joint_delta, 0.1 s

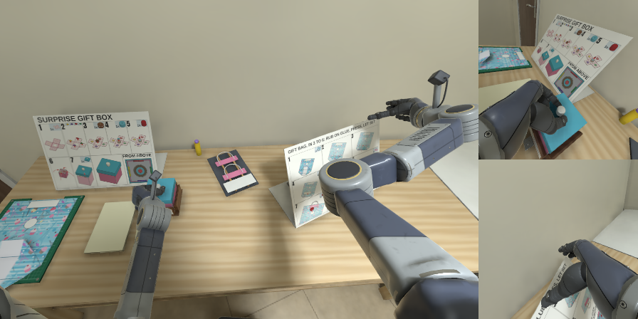R joints 1 73 68 64 -11 -67 4, 712 -425 1093, 62 54 -57, 65 -76 0, 96, tips 15 -12 123, 21 106 124, 4 106 125, -13 107 122, -28 104 102. L joints -18 -1 22 98 -36 -49 107, 535 319 864, 75 -11 -65, -15 -99 0, 10, tips 16 -29 124, 15 -62 125, 7 -45 62, -10 -42 56, -22 -42 51. Torso joints 610. Base. Camera 114 4 1471, 69 4 -73, 5 -100 0

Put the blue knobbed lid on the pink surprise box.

R500500500501500499500500t500500500i500500500 L500500500500500499500506t500503500i500494500m500501505r500500503l500502504 B500500500
